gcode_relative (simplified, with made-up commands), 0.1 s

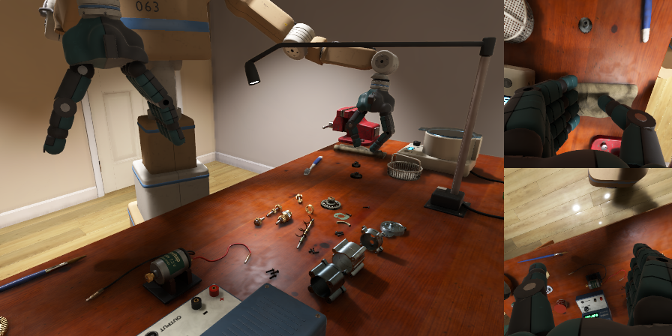R 662 -242 967, 0 0 -100, 0 100 0, 156, tips 0 -96 181, 43 93 184, 14 93 184, -14 93 184, -43 93 184. L 494 576 806, 1 -16 -99, -85 -51 7, 36, tips 0 32 180, 43 -29 183, 14 -29 183, -14 -29 183, -43 -29 183. Camera 1247 -300 1094, -83 46 -33, 48 87 0

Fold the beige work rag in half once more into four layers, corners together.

T2 G91 G1 X4.1 Y4.2 Z4.4 A1.2 B0.0 C0.0 S35.9
